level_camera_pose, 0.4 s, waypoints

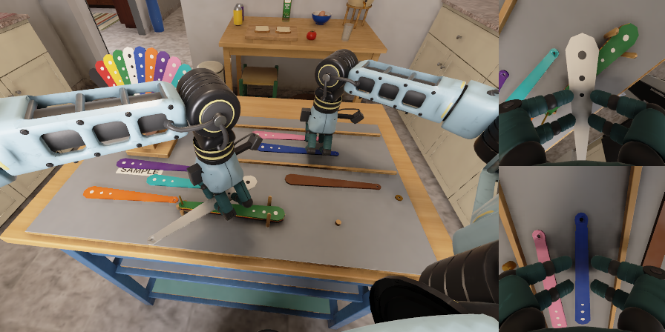R 178 432 459, 0 100 0, -13 0 -99, 21, tips 19 -19 109, 19 18 109, -19 19 109, -19 -19 109. L -53 379 252, 0 100 0, 61 0 -80, 18, tips 19 17 109, 19 -17 109, -19 -16 109, -19 16 109. Head -24 48. Camera 458, 0 74 67, 100 0 0
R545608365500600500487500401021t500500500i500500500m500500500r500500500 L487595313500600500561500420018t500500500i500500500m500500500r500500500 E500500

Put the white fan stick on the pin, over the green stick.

R544608365500600500487500401021t500501500 L498596314500600499493499400003t500496497i500507496m500506496r500494496
